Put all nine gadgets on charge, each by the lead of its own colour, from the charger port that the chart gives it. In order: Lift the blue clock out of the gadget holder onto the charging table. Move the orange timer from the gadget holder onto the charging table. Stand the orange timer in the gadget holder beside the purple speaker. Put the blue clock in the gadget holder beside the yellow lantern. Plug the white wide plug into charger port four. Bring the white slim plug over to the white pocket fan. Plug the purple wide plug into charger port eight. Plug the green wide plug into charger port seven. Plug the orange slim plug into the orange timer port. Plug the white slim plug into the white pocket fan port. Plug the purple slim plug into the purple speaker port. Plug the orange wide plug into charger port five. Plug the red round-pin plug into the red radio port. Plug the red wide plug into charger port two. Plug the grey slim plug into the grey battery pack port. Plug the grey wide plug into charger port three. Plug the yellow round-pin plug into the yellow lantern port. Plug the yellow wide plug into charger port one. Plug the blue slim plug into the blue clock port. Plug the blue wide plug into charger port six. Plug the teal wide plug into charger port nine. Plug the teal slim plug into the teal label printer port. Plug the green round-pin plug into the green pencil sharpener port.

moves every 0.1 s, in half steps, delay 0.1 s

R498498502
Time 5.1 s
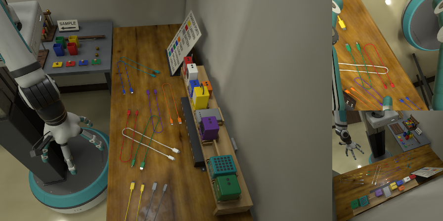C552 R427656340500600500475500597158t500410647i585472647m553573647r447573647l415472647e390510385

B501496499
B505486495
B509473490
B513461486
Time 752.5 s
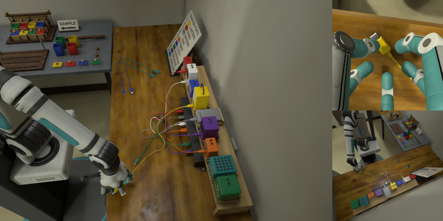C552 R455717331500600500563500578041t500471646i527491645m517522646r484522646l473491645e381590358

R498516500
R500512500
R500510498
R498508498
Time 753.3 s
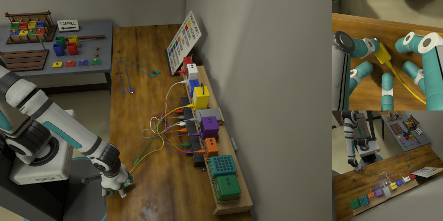C552 R454720330500600499563501578045t500470646i529490646m518525647r482525647l471490646e383590357

hold
R500502500
R500492500
R500482500
R498478500t500499501
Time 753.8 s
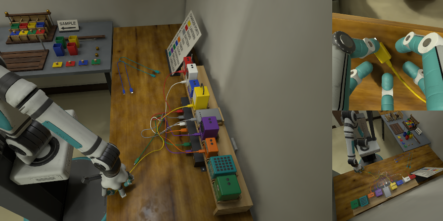C552 R454719331500600499563501578046t500469647i529490646m518525647r482525647l471490646e382590358

hold
R498494498t500500499
Rt500501499
hold
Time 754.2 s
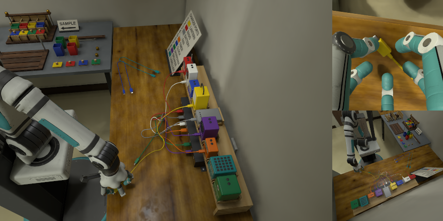C552 R454717330500600500563500578046t500468647i529490646m518525647r482525647l471490646e380590358

R500500500
R498508500500498500500
R498514500500496500500
R498514498
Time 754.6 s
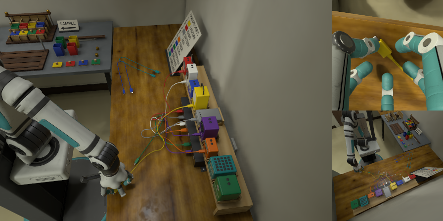C552 R454718331500600500562500579046t500469646i529490646m518525647r482525647l471490646e381590358

R500510498
R500510500
R498510500
R498508500
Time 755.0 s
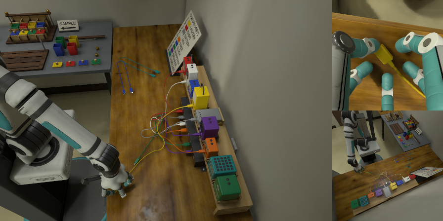C552 R454721330500600500562500579045t500469646i529490646m518525647r482525647l471490646e383590357

R500506500
R500506500
hold
Rt500499501
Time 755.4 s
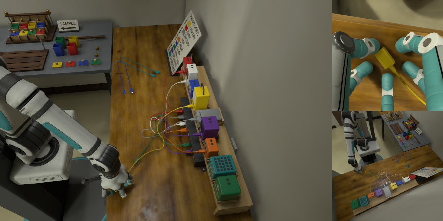C552 R454721330500600500562500579045t500470646i529490646m518524646r482524646l471490646e384590357

Rm500501500r500501500l499500500
hold
R500502500
R500496500
R500488500
R498482500
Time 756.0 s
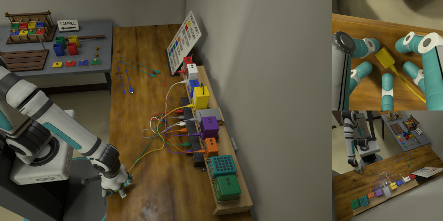C552 R454720331500600500562500579046t500469647i529490646m518525646r482525646l470490646e383590357

R498480500
hold
hold
hold
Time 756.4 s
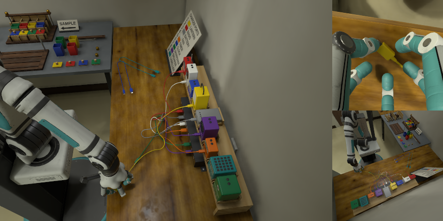C552 R454718331500600500562500579046t500469647i529490646m518525646r482525646l470490646e381590358

hold
R502502504500492500500
R502506510500486500500
R500510508500488500500
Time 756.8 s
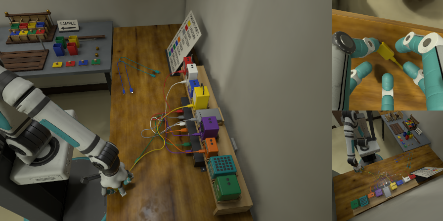C552 R454719332500600500556500583046t500469647i529490646m518525646r482525646l470490646e381590358

R500510502
R500510498
R500508498
R498508500t500501499
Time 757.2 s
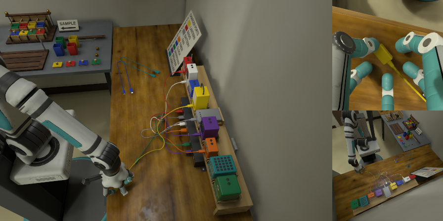C552 R454720332500600500555500583046t500468647i529490646m518525646r482525646l470490646e383590358

R500508500
R500508502
R500506502
hold
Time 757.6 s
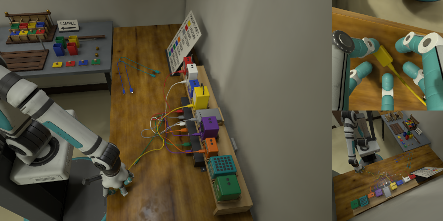C552 R454721332500600499556501583046t500469646i529490646m518525646r482525646l470490646e383590357

hold
Rt500499500i498501500m498498500r502498500l503501500
R500506502500500500500i496501500m497497500r502496500l504501500
Rt500498501m497497500r502496500l504501500
Rt500498501i496501500m498497500r502496500l504502500
Ri496502500m498497500r503497500l504502500
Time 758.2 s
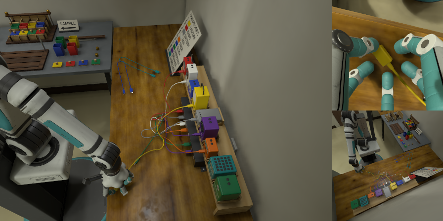C552 R454721332500600499555501583042t500467646i525491646m516522646r484521646l474492646e384590357

Ri496502500m498496500r503497500l504502500
R498506500500500500500i496502500m498497500r503497500l505501500
Ri496501500m498497500r503496500l505501500
R498506500500500502500i496501500m498497500l505501500
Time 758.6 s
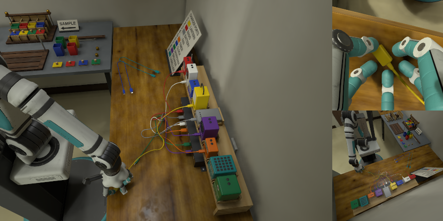C552 R454721332500600498555502583037t500467646i521493646m514519646r487518646l479493647e384590358

Ri496501500m497496500r502496500l505502500
Ri496501500r502496500l505502500
Ri495501500m498497500r502496500l505502500
Ri495502500m497497500r503496500
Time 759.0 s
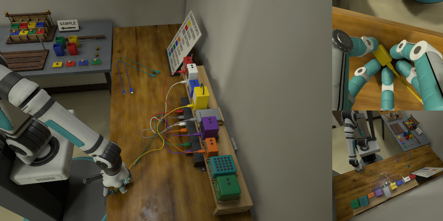C552 R454721332499600498555502583030t500467646i517494647m511515646r490514646l484495647e384590357

Rm498497500
R498506500500500500500i500500499m497496500l501500499
Rt500501500i497501498m500499499r501499499l504500498
hold
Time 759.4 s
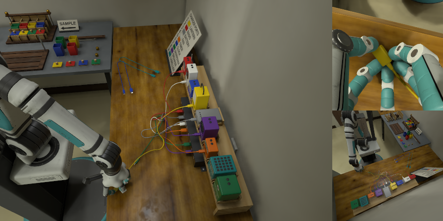C552 R454721332499600498555503583025t500467646i515495647m508512646r492511646l485496647e384590358

Rt500502500i495501499m500500499r501499499l505501499
R500500500t500503500i495501498m499499499r501498499l506501498
R500496500
R500492500t500503499i494501497m498498499r501498499l506501497
R500492500r502498499
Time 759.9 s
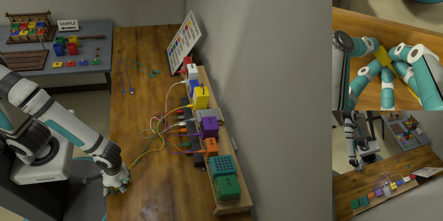C552 R454720332499600498555503583022t500469646i515496647m508511645r493510645l486496647e383590358

R500492502m498498499l507501497
R502490504
R504488504
R504488504
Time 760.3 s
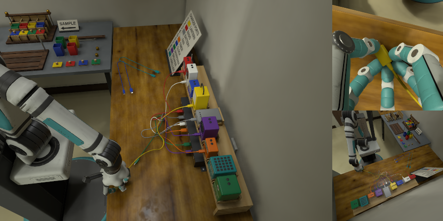C552 R455718333499600498555502583021t500470646i515496647m508511645r493509645l487496647e382590358

hold
hold
hold
R498498500t500504499i491502496m497496498r503496497l509502495
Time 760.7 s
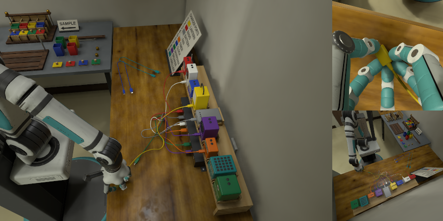C552 R455717333499600498555502583021t500470646i515496647m508511645r493509645l487496647e381590358

R498496500i490502495m496495497r504495497l510503495
hold
R500496498t500503499i489503495l511503494
hold
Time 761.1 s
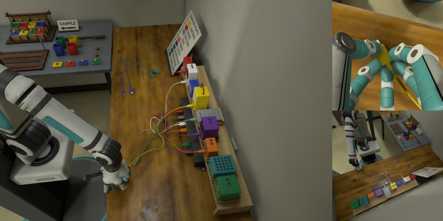C552 R455717333499600498555502583016t500473645i515496647m507509644r494508644l487496647e381590359

hold
Rm496496498r504496498
hold
Rr504496497
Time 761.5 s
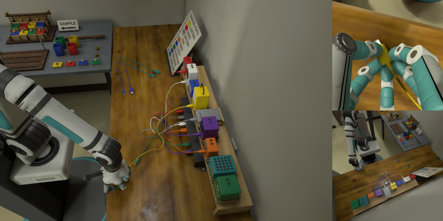C552 R455717333499600498555502583015t500474644i515496647m507508645r494507645l487496647e381590359

Rt500501500i488503494l511504494
hold
R500498500t500500501i490502495m497498498r503498498l510503495
R500496500t500499501i491502496m498499499r502499499l509503496
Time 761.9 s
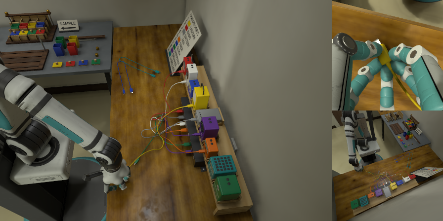C552 R455717333499600498555502583014t500474645i514496647m507508645r494507645l487496647e381590359

Ri492502497m499499500r502499500l508503497
R498496500m499499500
R498496500
hold
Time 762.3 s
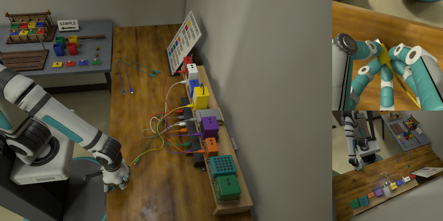C552 R455716333499600498555502583016t500474645i515496648m508509646r494508646l487496649e380590359

Rr502499499
Rm498499499
Ri493502497l507502497
R500498498t500502499i489503494m496496497r504496497l511504494
Rt500505498i485504492m493492495r506492495l515505491
R498496500i484504491l516505491
R498494500r506493495
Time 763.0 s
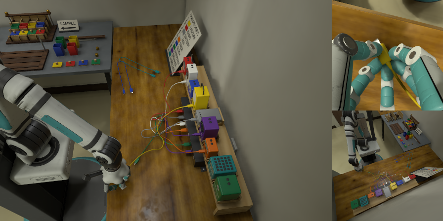C552 R455716333499600498555502583012t500477644i514496648m506507645r494506645l487496648e380590359

hold
Ri484505491r506494495
Rt500501500
hold
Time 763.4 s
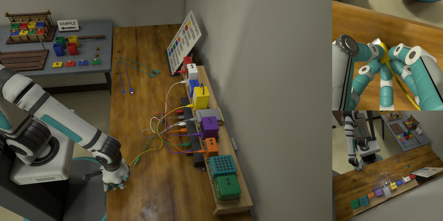C552 R455715333499600498555502583009t500478644i514496648m506506645r494505645l487495648e380589359

Rl516506491
Rt500501500m494494496
Rr507494496
hold
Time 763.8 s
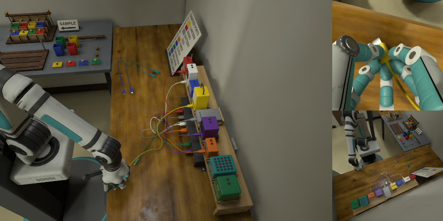C552 R455715333499600498555502583008t500479644i514496648m506506645r494505645l487495649e380589359

Ri483505492l517506491
Rt500501499i483505491r507494495
R504488506498496496500t500502499i481506490m493493495r507493494l518507490
R508470518492486490500t500502499m493493494r508493494
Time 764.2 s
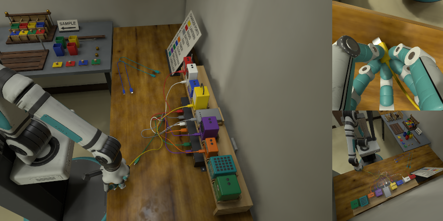C552 R456714334500600497554502584007t500480643i514496649m506505645r495504645l488495649e379589359

R521452535488474484500
R541440545485464480500i481506489r508493494l519507489
R561440552483458480500t500501500
R573448556484456482500
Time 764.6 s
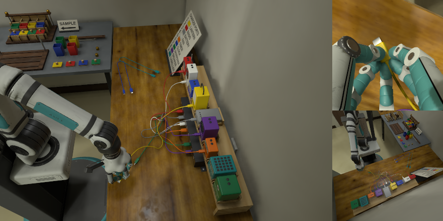C552 R462704341513598489536506593006t500481643i514496649m506505645r495504645l488495649e368589362

R572456562484454484500r508493494
R564460572484452484500i480506489
R552464579482450486500t500501500
R542470583482450486500
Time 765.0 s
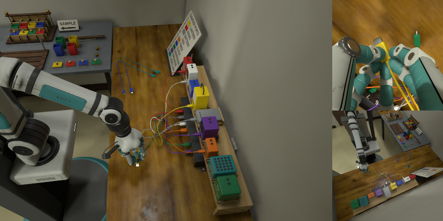C552 R478695356530594484503516599005t500482643i514496649m506505644r495503645l488495649e369589361

R530476587484450486500m492493495
R520480589484450486500r508492494l519508489
R512484588482450488500
R508490588482448490500t500501500l520508489
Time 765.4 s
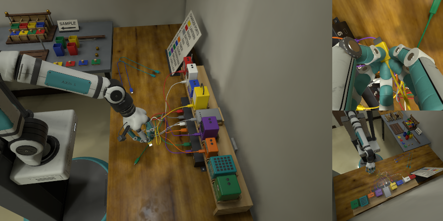C552 R484690376545588485469531590005t500482643i514496650m506504645r494503645l488495650e368589360

R502496588484448490500i479506489m492493494l521508490
R492500586484450490500
R484504584482450490500t500501499r509492493l522509489
R480504580482450490500m492492494l523509489
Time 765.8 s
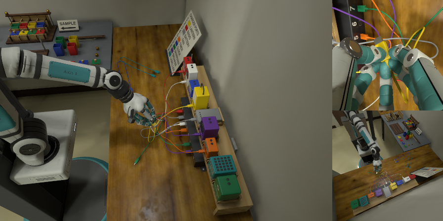C552 R484689398557582494438547563004t500483643i514496650m506505645r495503646l488495651e369589359

R474506575482448490500t500501500i478506488
R470508571482448492500r509491493
R480512572480450491500
R498520570480452491500t500501500i477506488m491491493l524508488
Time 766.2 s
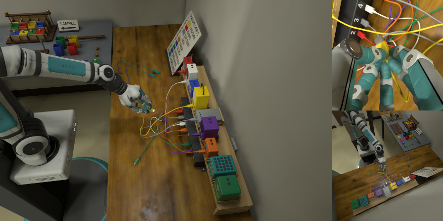C552 R479691415563578505424559528004t500484643i515496651m506505646r495503646l488496652e370589359

R528528565480458491500i476507489r510490493
R563534554482466494500
R581544546484474496500t500501500i474507489r510489494
R583554540484480498500m490490492r510489494l523508488
